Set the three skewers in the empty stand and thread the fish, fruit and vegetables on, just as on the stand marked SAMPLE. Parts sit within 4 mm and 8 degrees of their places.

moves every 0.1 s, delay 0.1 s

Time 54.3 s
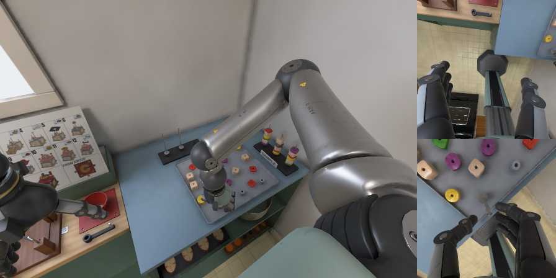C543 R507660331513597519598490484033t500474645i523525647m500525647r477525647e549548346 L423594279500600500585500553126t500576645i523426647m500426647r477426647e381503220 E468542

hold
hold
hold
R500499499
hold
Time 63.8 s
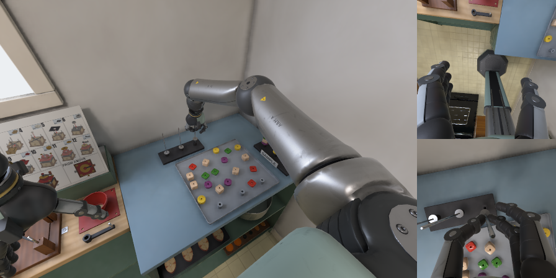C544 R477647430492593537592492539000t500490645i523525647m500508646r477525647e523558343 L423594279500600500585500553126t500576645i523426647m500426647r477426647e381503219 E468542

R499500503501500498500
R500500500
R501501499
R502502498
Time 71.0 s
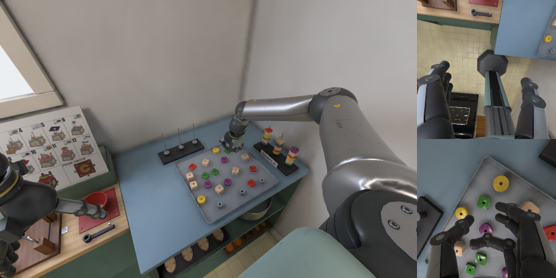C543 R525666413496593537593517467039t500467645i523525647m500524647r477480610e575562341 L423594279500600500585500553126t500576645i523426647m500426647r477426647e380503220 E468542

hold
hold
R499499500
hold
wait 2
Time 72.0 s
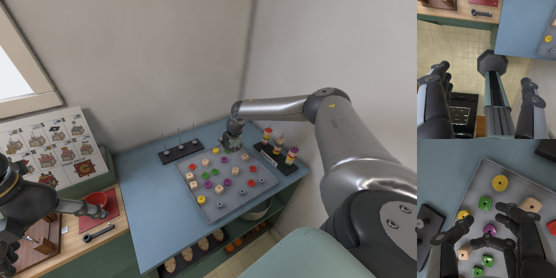C543 R523666414502593537586518452039t500467645i523525647m500524647r477480610e570563342 L423594279500600500585500553126t500576645i523426647m500426647r477426647e380503220 E468542

R494499499500517500500
R495498499500517499500
R495499500500516499500
R494499500500516500500
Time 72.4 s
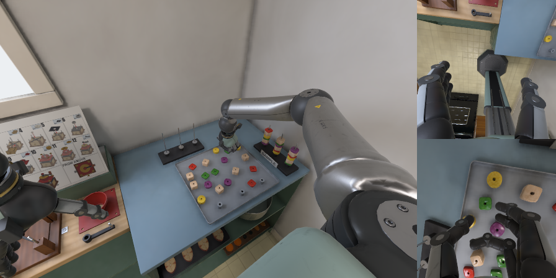C543 R521666415511593535571517432039t500467645i523525647m500524647r477480610e562565344 L423594279500600500585500553126t500576645i523426647m500426647r477426647e381503220 E468542

R494499500500517500500
R494499501500517499500
R494499501500517499500
R495499501500516500500
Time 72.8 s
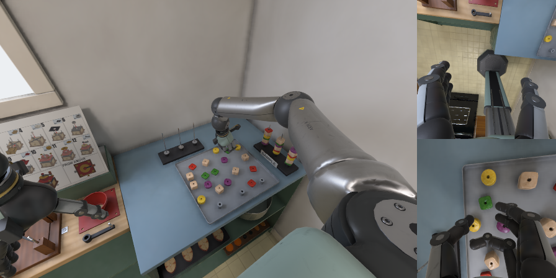C544 R519667415520593531551517416039t500467645i523525647m500524647r477480610e551568345 L423594279500600500585500553126t500576645i523426647m500426647r477426647e381503220 E468542

R495498501501515500500
R495499501501513499500
R497499500500508499500
hold
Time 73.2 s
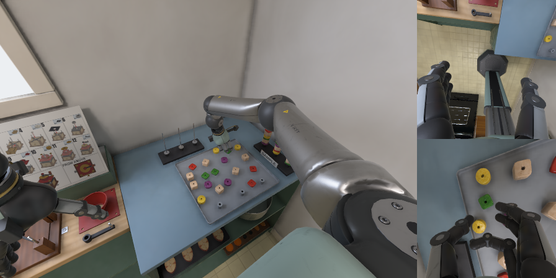C544 R517667416526593527535517408039t500467645i523525647m500524647r477480610e542570345 L423594279500600500585500553126t500576645i523426647m500426647r477426647e381503219 E468542

hold
hold
Rt500492500i500489500m500488499
Rm500482494
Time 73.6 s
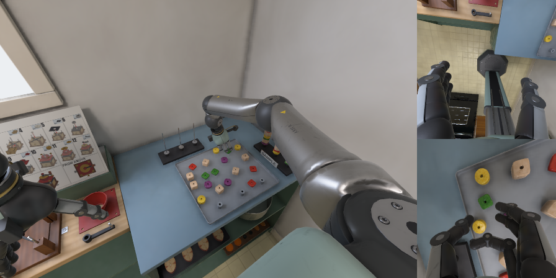C544 R517666416526593527534517408039t500467645i523525647m500524647r477480610e542570345 L423594279500600500585500553126t500576645i523426647m500426647r477426647e381503219 E468542

Rt500493500i500490500m500482494
Rm500483492
Rm500484491
Rm500485490
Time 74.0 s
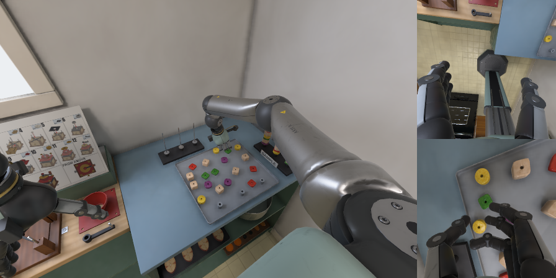C544 R517667416526593527534517408022t500460645i523513647m500499638r477480610e542570345 L423594279500600500585500553126t500576645i523426647m500426647r477426647e381503219 E468542

Rm500488491
Rm500492492
Rm500495493
Rm500497494
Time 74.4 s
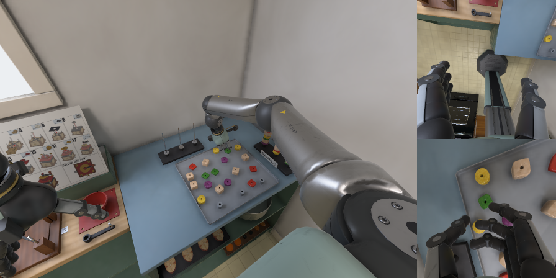C544 R517666416526593527534517408010t500459645i523513647m500487627r477480610e542570345 L423594279500600500585500553126t500576645i523426647m500426647r477426647e381503219 E468542

Rm500498496
hold
R501500499
R504505500
R507512501
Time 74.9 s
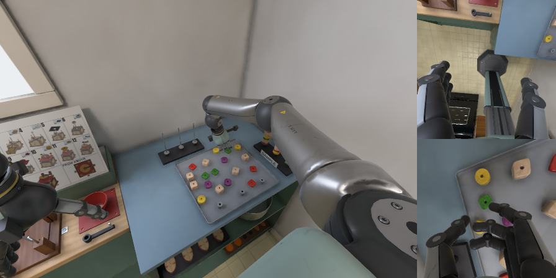C543 R517667417526593527534517408008t500459645i523513647m500485623r477480610e542570345 L423594279500600500585500553126t500576645i523426647m500426647r477426647e381503220 E468542

R510519502
R512524502
R509522500
R504517498
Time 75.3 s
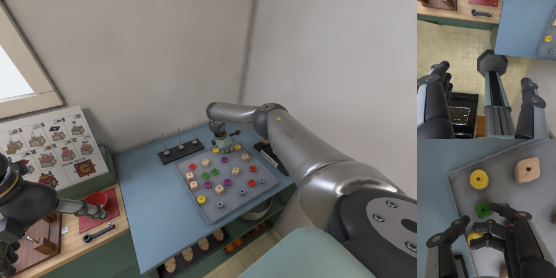C544 R521676418526593527534517408008t500459645i523513647m500485623r477480610e540575344 L423594279500600500585500553126t500576645i523426647m500426647r477426647e381503219 E468542

R500510498
R500505498
R500502498i500501500
R500502499
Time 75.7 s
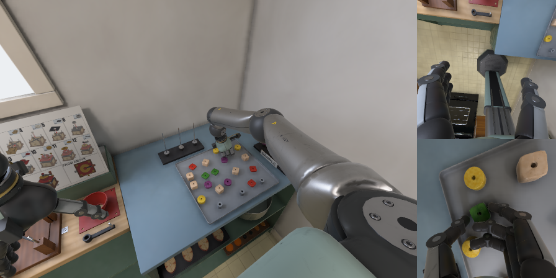C543 R522680419526593527535517408008t500459645i523511646m500485623r477480610e538579344 L423594279500600500585500553126t500576645i523426647m500426647r477426647e381503220 E468542

Ri500501501
hold
hold
R500500498i500502501
R500499499i500501501
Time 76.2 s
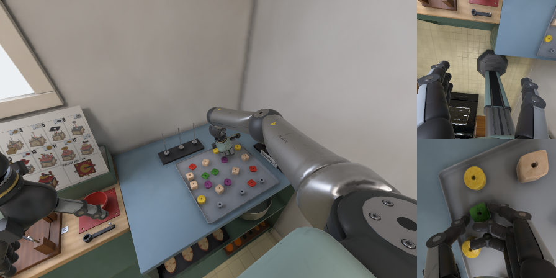C543 R522680419526592527535517408008t500459645i523511646m500485623r477480610e538579344 L423594279500600500585500553126t500576645i523426647m500426647r477426647e381503220 E468542

R500499499
hold
hold
hold
R500500498
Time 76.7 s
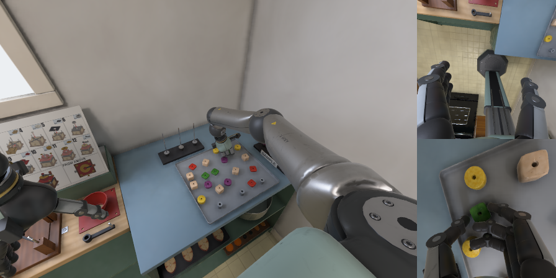C543 R522680418526593527535517408007t500460645i523510646m500485623r477480610e538579344 L423594279500600500585500553126t500576645i523426647m500426647r477426647e381503220 E468542

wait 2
Rt500506500i500501500
hold
Rt500506500
Rt500507500
hold
Rt500506499
hold
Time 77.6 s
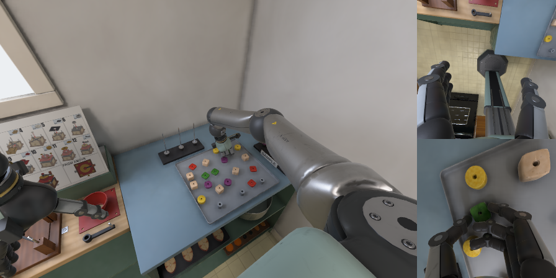C543 R521680419526593528534518408002t500465645i523511646m500485623r477480610e539579344 L423594279500600500585500553126t500576645i523426647m500426647r477426647e381503220 E468542

hold
Rt500504500
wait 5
R502500497
R502499497
hold
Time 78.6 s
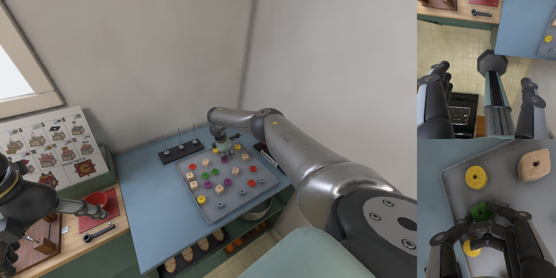C543 R522680419526593528535518408001t500466645i523511646m500485623r477480610e539578344 L423594279500600500585500553126t500576645i523426647m500426647r477426647e381503220 E468542

hold
Rt500506500
hold
hold
hold
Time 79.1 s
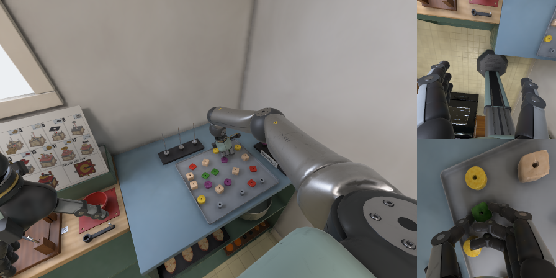C543 R522680419526593528535518408000t500469646i523512646m500485623r477480610e539578344 L423594279500600500585500553126t500576645i523426647m500426647r477426647e381503220 E468542

Ri500499500
Rt500503500
hold
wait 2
R500494497
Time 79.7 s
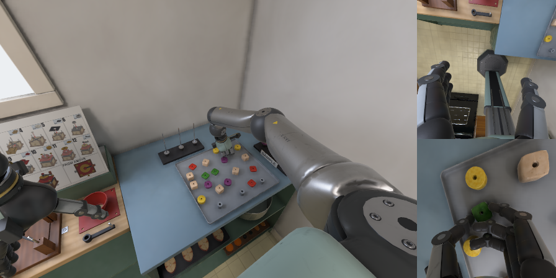C543 R522680419526593528535518408000t500469646i523512646m500485623r477480610e539578344 L423594279500600500585500553126t500576645i523426647m500426647r477426647e381503220 E468542

R499486498
R491476499500497500500
R483470498500493500500t500503500
R478468499500488500500
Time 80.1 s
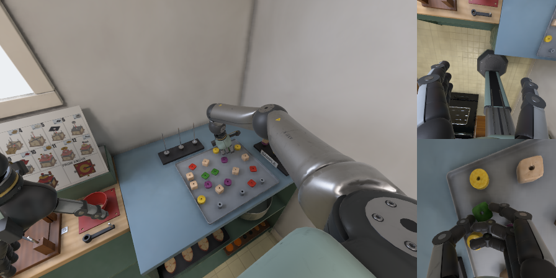C544 R520675418525593528536518409000t500470646i523513647m500485623r477480610e541575344 L423594279500600500585500553126t500576645i523426647m500426647r477426647e381503219 E468542

R475470499500484500500t500503500
R476474499500483500500t500503500
R478477499499483500500t500503500i499498499e499484501
R479479499499483500500e497484501
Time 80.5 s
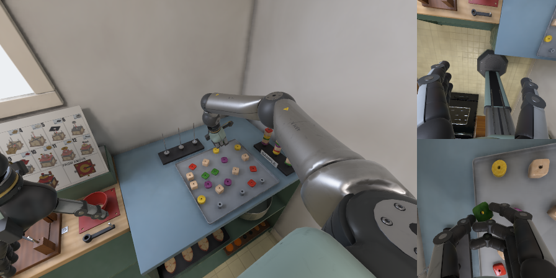C543 R508661419518593533558518420000t500471646i523513647m500485623r477480610e544565346 L423594279500600500585500553126t500576645i523426647m500426647r477426647e381503220 E468542

R479479500500483501500
R480480500500483501500
R481481499500482500500
R480481499500482500500
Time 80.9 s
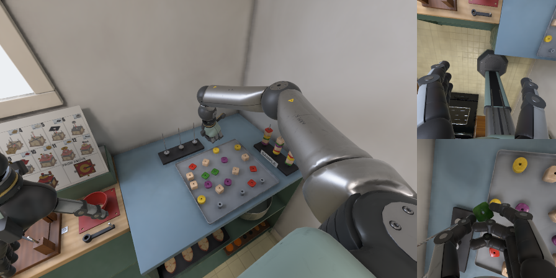C544 R499652419508593536577517438000t500471646i523514647m500485623r477480610e545559346 L423594279500600500585500553126t500576645i523426647m500426647r477426647e381503219 E468542

R480480500500483501500
R480480501500483501500
R479478501500483500500
R477478500500484500500
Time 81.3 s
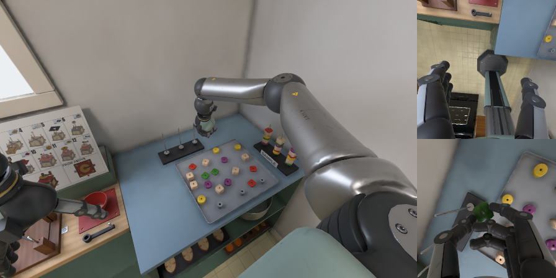C544 R490644420498593537590517461000t500471646i523514647m500485623r477480610e544554346 L423594279500600500585500553126t500576645i523426647m500426647r477426647e381503219 E468542

R476478501500485501500
R481482500500489500500
R486485500500493500500
R490490500500495500500
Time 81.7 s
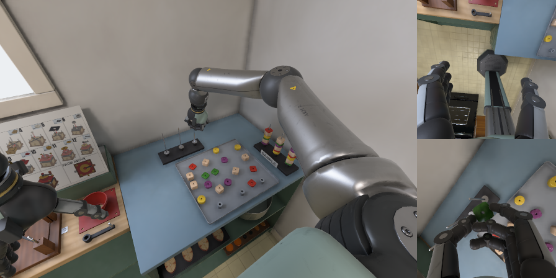C543 R480636420491593536596517479000t500471646i523514647m500485623r477480610e540550346 L423594279500600500585500553126t500576645i523426647m500426647r477426647e381503219 E468542

R493493499
R496495499501499500500
R497496499501499501500
R499497499500499500500
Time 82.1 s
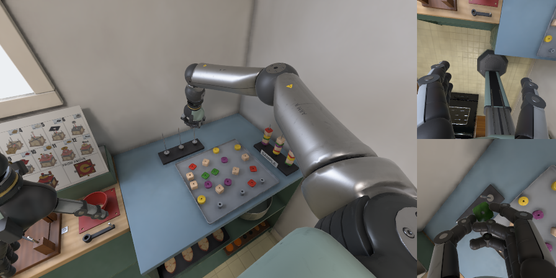C544 R477633421490593536597517483000t500471646i523514647m500485623r477480610e539549346 L423594279500600500585500553126t500576645i523426647m500426647r477426647e381503219 E468542

hold
hold
hold
hold
hold
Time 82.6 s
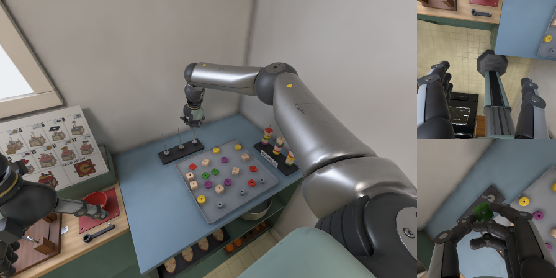C544 R477633421489593536597517484000t500471646i523514647m500485623r477480610e538549346 L423594279500600500585500553126t500576645i523426647m500426647r477426647e381503219 E468542

hold
R501500498
hold
R501499498
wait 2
R501499504
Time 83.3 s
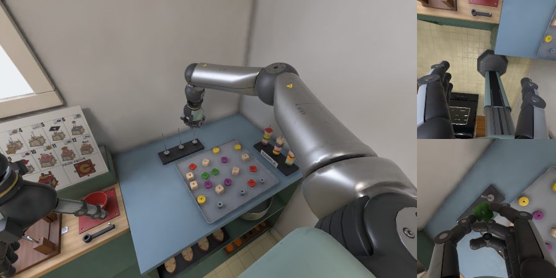C544 R477633421489593536597517484000t500471646i523514647m500485623r477480610e538549346 L423594279500600500585500553126t500576645i523426647m500426647r477426647e381503219 E468542

R501500511
R501500514
R502500514
R502500510
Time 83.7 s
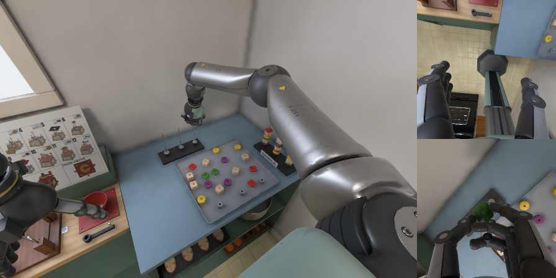C544 R478633427490593535597517484000t500471646i523514647m500485623r477480610e533551345 L423594279500600500585500553126t500576645i523426647m500426647r477426647e381503219 E468542

R501500505
R501501502
R501504499
R501505498
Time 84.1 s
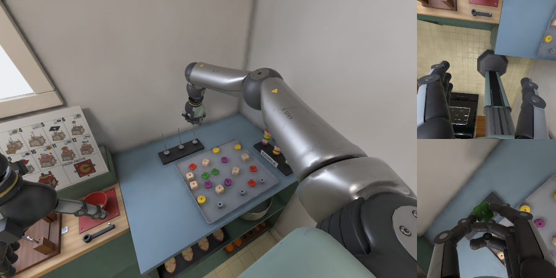C544 R478634429489593535597517484000t500471646i523514647m500485623r477480610e530552345 L424594279500600500585500553126t500576645i523426647m500426647r477426647e381503219 E468542

R501506498
R501508498
R501512498
R501520498
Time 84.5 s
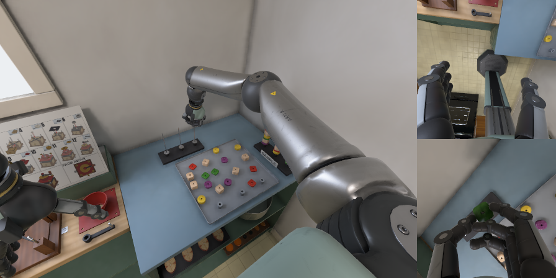C544 R478639429489593536597517484000t500471646i523514647m500485623r477480610e530555345 L423594279500600500585500553126t500576645i523426647m500426647r477426647e381503219 E468542

R500528498
R500533497
R501534498
R501535498
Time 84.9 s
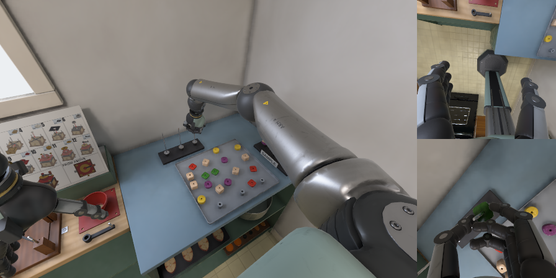C544 R478653429490593535597517484000t500471646i523514647m500485623r477480610e527563344 L423594279500600500585500553126t500576645i523426647m500426647r477426647e381503219 E468542

R501534497
R502529498
R504524498
R504516497
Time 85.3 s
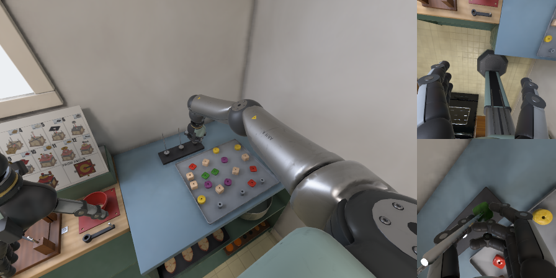C544 R478666429489593535597517484000t500471646i523514647m500485623r477480610e523571342 L424594279500600500585500553126t500576645i523426647m500426647r477426647e381503219 E468542

R504509497
Ri500499500
R503500498
hold
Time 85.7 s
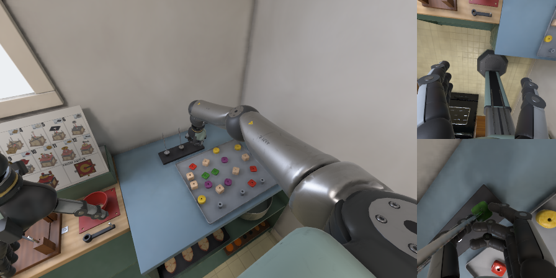C543 R479670429489593536597517484000t500471647i523512646m500485623r477480610e521575341 L424594279500600500585500553126t500576645i523426647m500426647r477426647e381503219 E468542

hold
Rt500494500i500501501
Rt500491501
Rt500491501
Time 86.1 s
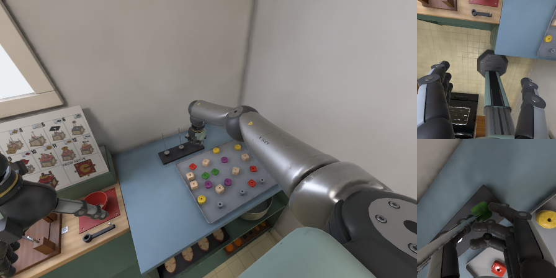C543 R479670429489593536597517484001t500466647i523513647m500485623r477480610e521575341 L424594279500600500585500553126t500576645i523426647m500426647r477426647e381503219 E468542

Rt500491501
R501498497t500495499
hold
Rt500498498
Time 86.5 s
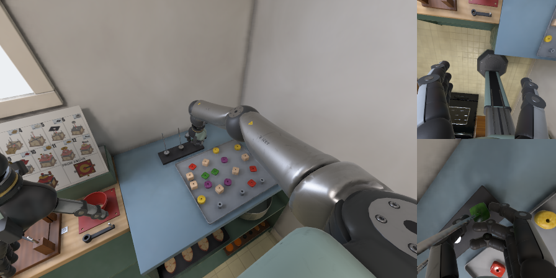C544 R479670429489593536597517484008t500459647i523513647m500485623r477480610e521575341 L424594279500600500585500553126t500576645i523426647m500426647r477426647e381503219 E468542

Rt500498498
hold
hold
hold
hold
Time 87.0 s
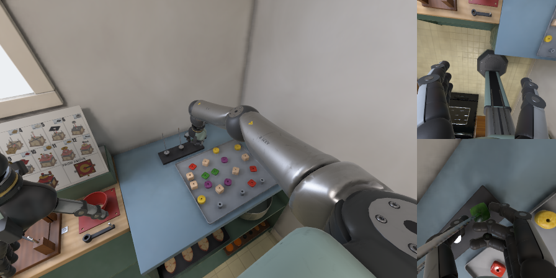C544 R479670429489593536597517484010t500457645i523513647m500485623r477480610e521575341 L424594279500600500585500553126t500576645i523426647m500426647r477426647e381503219 E468542

R501498497
hold
R501498497
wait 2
R504496493
R507493488
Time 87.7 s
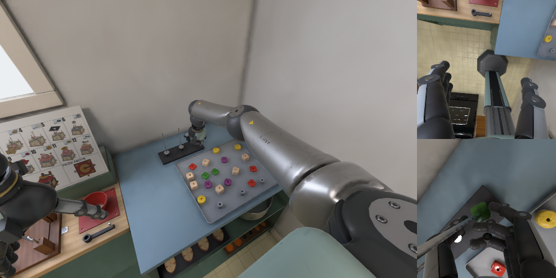C544 R479670429489593536597517484010t500457645i523513647m500485623r477480610e522575341 L424594279500600500585500553126t500576645i523426647m500426647r477426647e381503219 E468542

R513490484
R518489481
R528490481
R536491482
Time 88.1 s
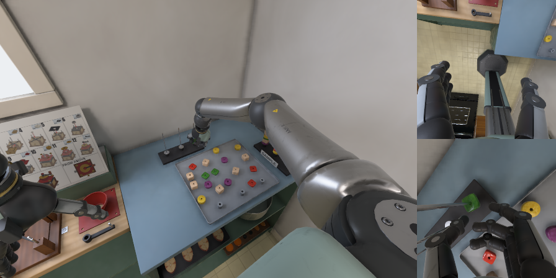C544 R487666421490593536597517484010t500457645i523513647m500485623r477480610e542566346 L424594279500600500585500553126t500576645i523426647m500426647r477426647e381503219 E468542

R542494483
R541496485
R533499488
R525500490
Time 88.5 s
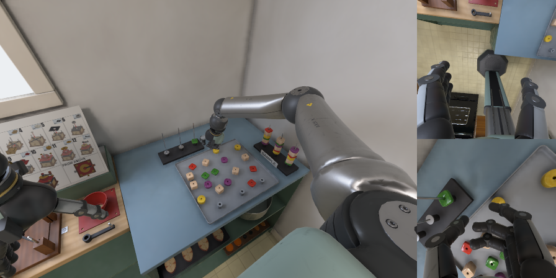C543 R504664415489593536597517484010t500457645i523513647m500485623r477480610e562563344 L423594279500600500585500553126t500576645i523426647m500426647r477426647e380503219 E468542

R515503493
R508505496500500500500
R503505497
R501503499
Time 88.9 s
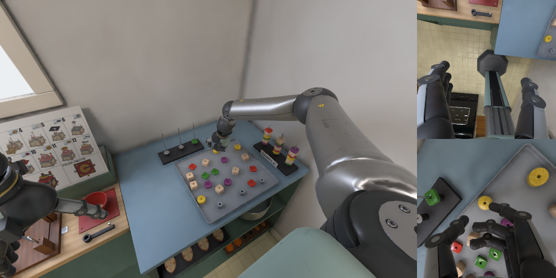C543 R509667413489593536597517484010t500457645i523513647m500485623r477480610e566564343 L423594279500600500585500553126t500576645i523426647m500426647r477426647e381503220 E468542

hold
R500499498
hold
hold
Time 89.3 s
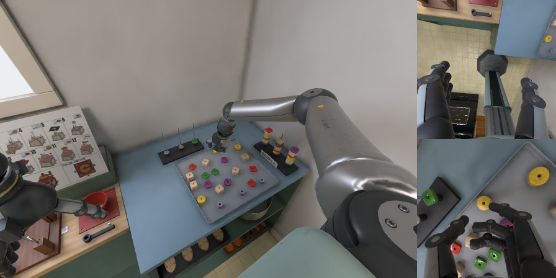C544 R509667413489593536597517484010t500457645i523513647m500485623r477480610e566564343 L423594279500600500585500553126t500576645i523426647m500426647r477426647e381503219 E468542

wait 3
R499499500
hold
R499499499
hold
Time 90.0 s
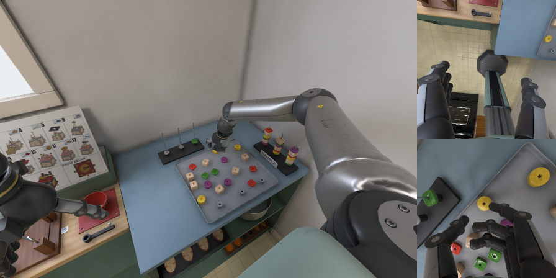C543 R509667414489593535597517484010t500457645i523513647m500485623r477480610e566564344 L423594279500600500585500553126t500576645i523426647m500426647r477426647e381503219 E468542

hold
R501504502
R501510506
R502516508
R502519507
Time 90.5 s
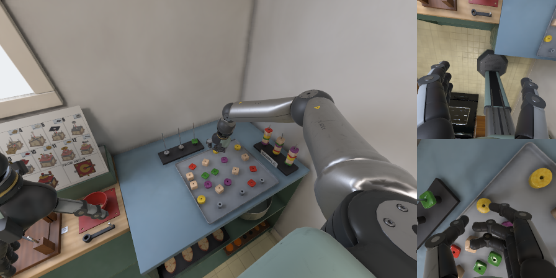C543 R509670415489593536597517484010t500457645i523513647m500485623r477480610e564566344 L423594279500600500585500553126t500576645i523426647m500426647r477426647e381503220 E468542

R501517504
R500512500
R500507498
R500503498
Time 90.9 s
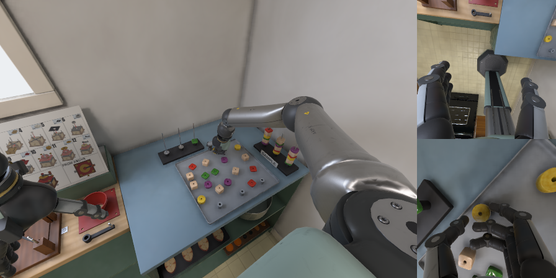C544 R509678417489593535597517484010t500457645i523513647m500485623r477480610e560571344 L423594279500600500585500553126t500576645i523426647m500426647r477426647e381503219 E468542

R501501499
hold
hold
hold
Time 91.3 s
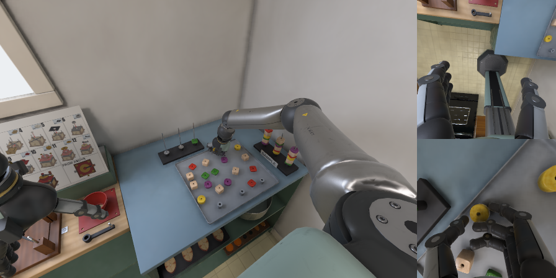C544 R510679418489593536597517484010t500457645i523513647m500485623r477480610e560571344 L423594279500600500585500553126t500576645i523426647m500426647r477426647e381503219 E468542

Rt500507500
Rt500506500
Rt500506500
Rt500505500
Rt500505500
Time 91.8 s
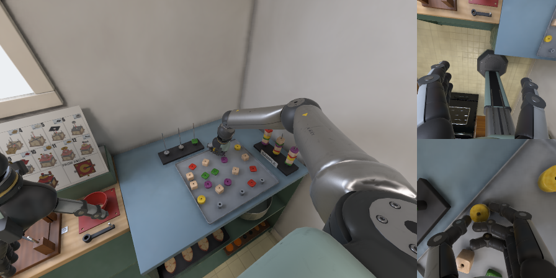C543 R510679418489593536597517484004t500463645i523513647m500485623r477480610e560571344 L423594279500600500585500553126t500576645i523426647m500426647r477426647e381503219 E468542

Rt500505500
Rt500505500
Rt500505500
Rt500505500i500500499
